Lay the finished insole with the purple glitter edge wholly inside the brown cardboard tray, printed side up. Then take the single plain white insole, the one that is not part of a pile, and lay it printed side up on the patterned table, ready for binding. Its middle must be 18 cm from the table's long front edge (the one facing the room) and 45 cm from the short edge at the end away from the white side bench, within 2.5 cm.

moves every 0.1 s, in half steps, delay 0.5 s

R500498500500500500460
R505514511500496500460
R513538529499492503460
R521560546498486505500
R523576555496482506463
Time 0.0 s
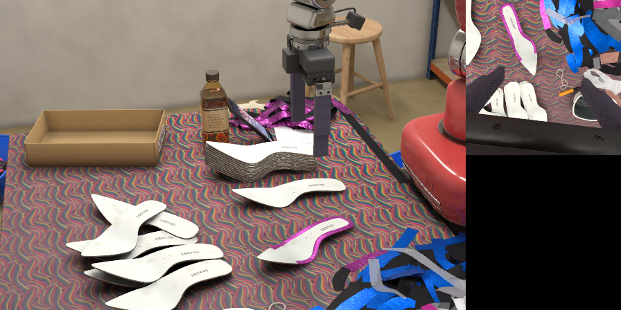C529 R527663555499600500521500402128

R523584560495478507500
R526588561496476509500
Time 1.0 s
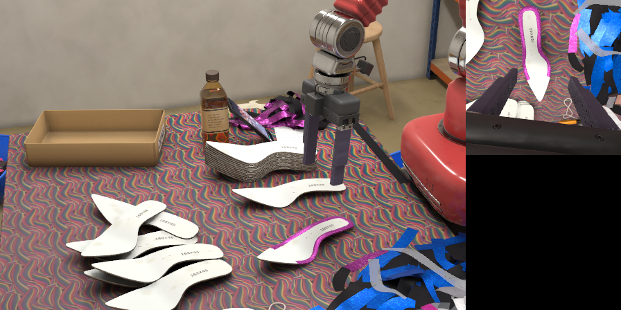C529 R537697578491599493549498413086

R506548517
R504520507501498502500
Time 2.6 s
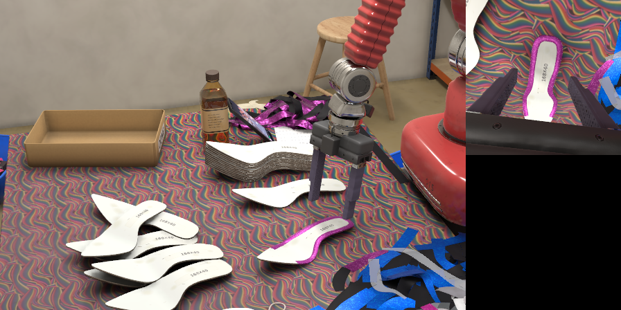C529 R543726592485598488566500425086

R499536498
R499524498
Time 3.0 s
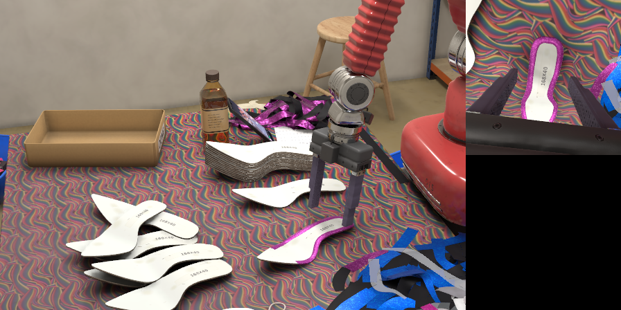C529 R542730591486598488566500425086

hold
R500496500500500500495
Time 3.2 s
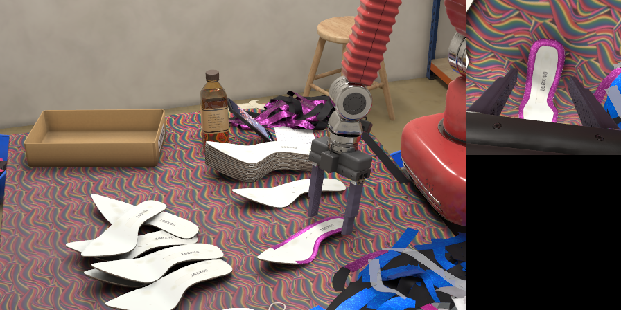C529 R542736591486598487566500425086

hold
hold
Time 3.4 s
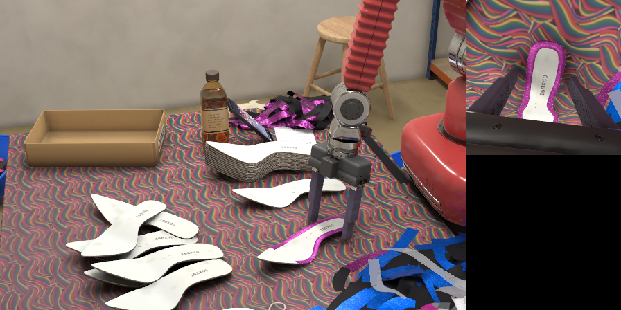C529 R542739591486598487566500425086

hold
R500498500500500500495
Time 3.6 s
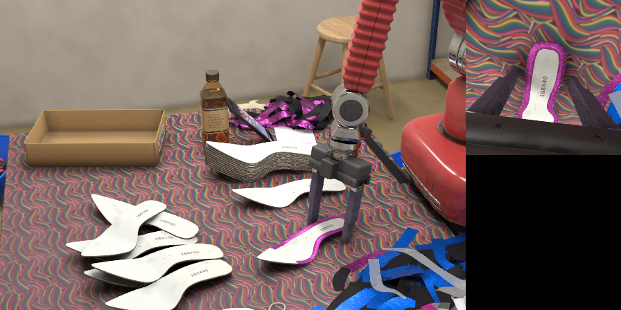C529 R542739591485598487566500425086

hold
R500498500500500500495
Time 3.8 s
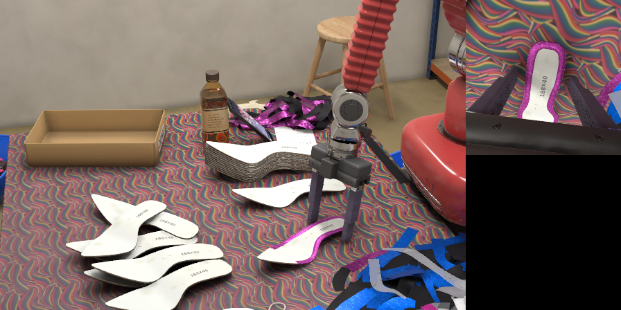C529 R542739591486598487566500425086

hold
R500496500500500500495
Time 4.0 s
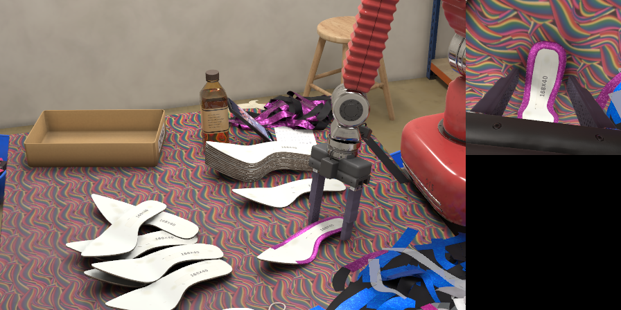C529 R542739591486598487566500425081

hold
R500498500500500500495
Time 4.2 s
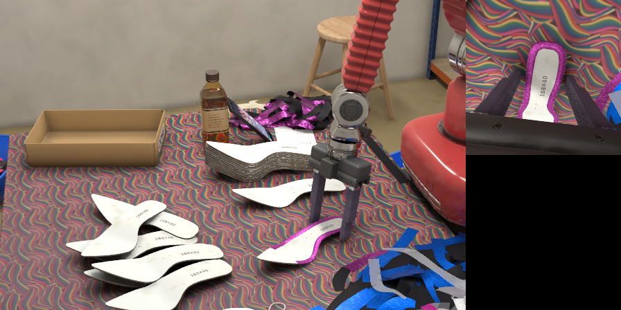C529 R542739591486598487566500425076

hold
R500498500500500500495
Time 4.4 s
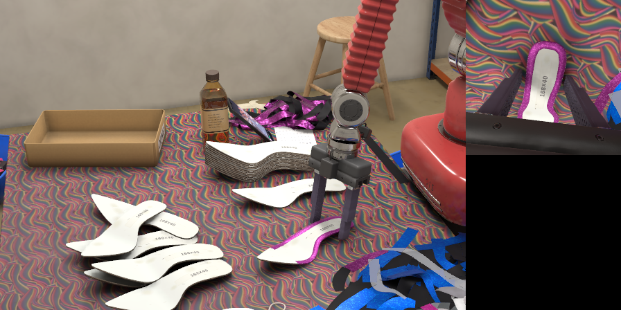C529 R542739591486598487566500425071

hold
R502496499500500500495
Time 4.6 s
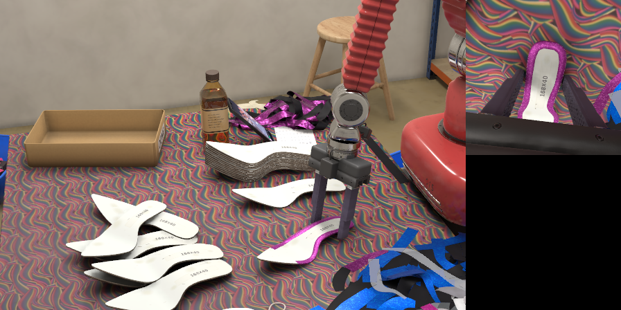C529 R542739591486598487566500425066

hold
R500498500500500500495
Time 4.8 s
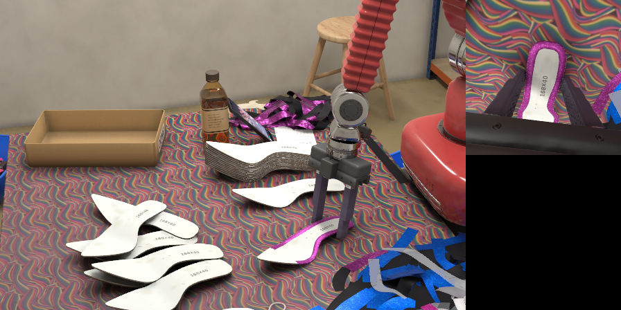C529 R542739591486598487566500425061

hold
R500498500500500500505
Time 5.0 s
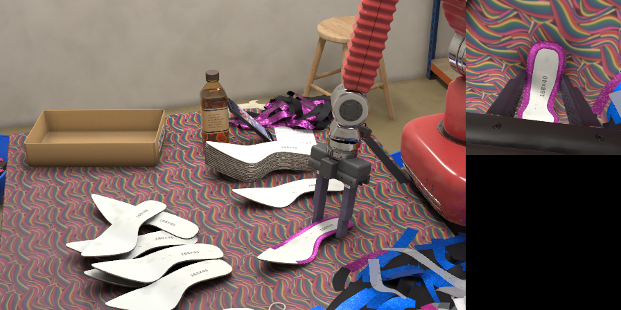C529 R542739591486598487566500425057

hold
R500498500500500500505
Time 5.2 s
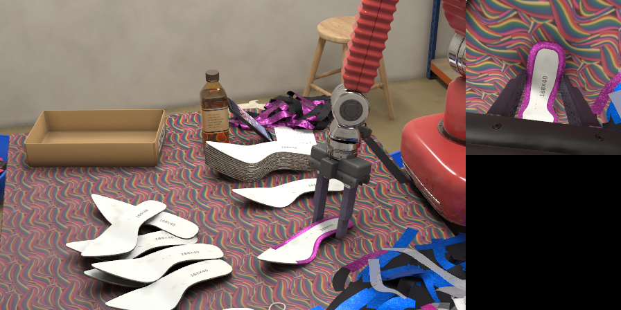C529 R542739591486598487566500425057

R500494500
R498474501
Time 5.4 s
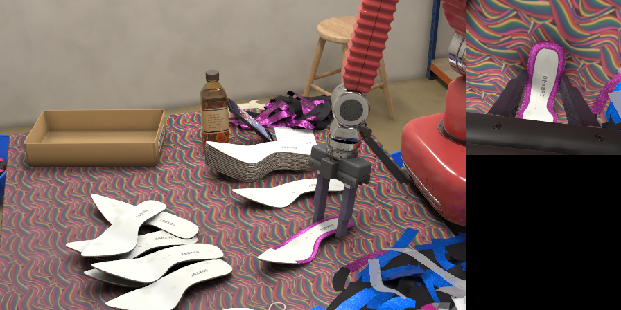C529 R542739591486598487566500425055

R496454502
R491442509500502500505
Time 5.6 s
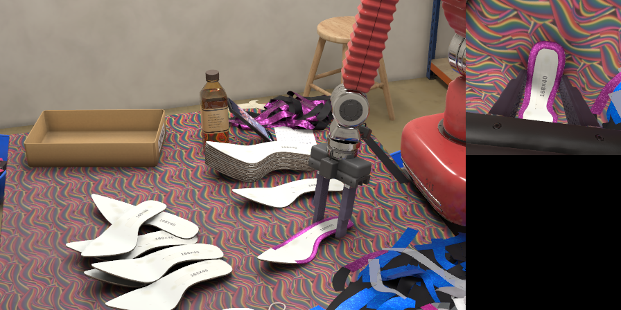C529 R542739591486598487566500425054

R487442513500504500500
R491462509
